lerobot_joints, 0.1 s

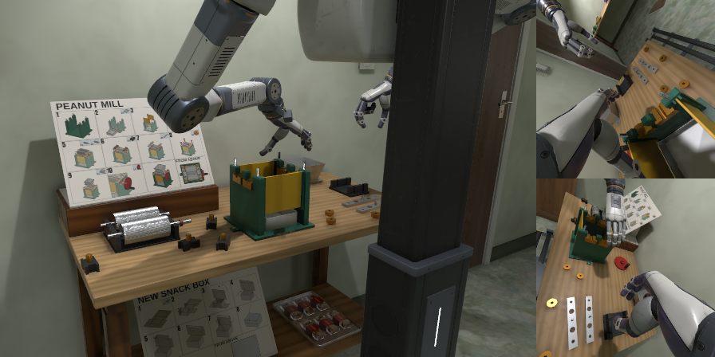R joints 16 87 -48 106 115 -34 -60, 406 -389 1048, 0 0 -100, 58 82 1, 39, tips 15 20 124, 23 73 125, 6 73 125, -10 41 66, -22 39 59. L joints 35 19 -69 98 40 -53 -31, 445 -80 977, 32 -1 -95, 2 100 0, 96, tips 15 33 110, 21 -127 109, 4 -128 111, -12 -127 108, -29 -121 88. Torso joints 928. Base. Camera -586 644 1261, 81 -52 -28, -54 -84 1
{"right_j1.pos": 16.3, "right_j2.pos": 87.4, "right_j3.pos": -47.9, "right_j4.pos": 106.2, "right_j5.pos": 114.6, "right_j6.pos": -34.0, "right_j7.pos": -60.2, "right_grip.pos": 40, "right_thumb_x.pos": 15.1, "right_thumb_y.pos": 19.8, "right_thumb_z.pos": 124.2, "right_index_x.pos": 23.4, "right_index_y.pos": 73.2, "right_index_z.pos": 125.2, "right_middle_x.pos": 6.2, "right_middle_y.pos": 73.4, "right_middle_z.pos": 125.3, "right_ring_x.pos": -10.1, "right_ring_y.pos": 40.5, "right_ring_z.pos": 66.3, "right_little_x.pos": -21.8, "right_little_y.pos": 39.4, "right_little_z.pos": 59.2, "left_j1.pos": 34.7, "left_j2.pos": 18.6, "left_j3.pos": -69.1, "left_j4.pos": 97.6, "left_j5.pos": 39.7, "left_j6.pos": -52.8, "left_j7.pos": -30.6, "left_grip.pos": 100, "left_thumb_x.pos": 15.2, "left_thumb_y.pos": 32.9, "left_thumb_z.pos": 109.9, "left_index_x.pos": 21.1, "left_index_y.pos": -127.1, "left_index_z.pos": 109.2, "left_middle_x.pos": 4.4, "left_middle_y.pos": -127.8, "left_middle_z.pos": 110.6, "left_ring_x.pos": -12.0, "left_ring_y.pos": -126.5, "left_ring_z.pos": 108.2, "left_little_x.pos": -29.3, "left_little_y.pos": -121.0, "left_little_z.pos": 88.3, "t1.pos": 927.8, "forward.pos": 0.0, "left.pos": 0.0, "turn_left.pos": 0.0}

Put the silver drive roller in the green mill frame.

{"right_j1.pos": 16.3, "right_j2.pos": 87.5, "right_j3.pos": -47.9, "right_j4.pos": 106.4, "right_j5.pos": 114.4, "right_j6.pos": -33.9, "right_j7.pos": -59.9, "right_grip.pos": 40, "right_thumb_x.pos": 15.3, "right_thumb_y.pos": 19.9, "right_thumb_z.pos": 124.3, "right_index_x.pos": 23.3, "right_index_y.pos": 73.3, "right_index_z.pos": 125.2, "right_middle_x.pos": 6.2, "right_middle_y.pos": 73.5, "right_middle_z.pos": 125.3, "right_ring_x.pos": -10.2, "right_ring_y.pos": 40.7, "right_ring_z.pos": 65.9, "right_little_x.pos": -21.5, "right_little_y.pos": 39.4, "right_little_z.pos": 59.2, "left_j1.pos": 34.4, "left_j2.pos": 23.5, "left_j3.pos": -68.3, "left_j4.pos": 100.8, "left_j5.pos": 42.4, "left_j6.pos": -51.9, "left_j7.pos": -32.3, "left_grip.pos": 100, "left_thumb_x.pos": 15.1, "left_thumb_y.pos": 27.6, "left_thumb_z.pos": 113.9, "left_index_x.pos": 21.1, "left_index_y.pos": -122.8, "left_index_z.pos": 113.0, "left_middle_x.pos": 4.4, "left_middle_y.pos": -123.1, "left_middle_z.pos": 114.5, "left_ring_x.pos": -12.6, "left_ring_y.pos": -122.3, "left_ring_z.pos": 111.3, "left_little_x.pos": -28.3, "left_little_y.pos": -118.5, "left_little_z.pos": 91.2, "t1.pos": 927.8, "forward.pos": 0.0, "left.pos": 0.0, "turn_left.pos": 0.0}
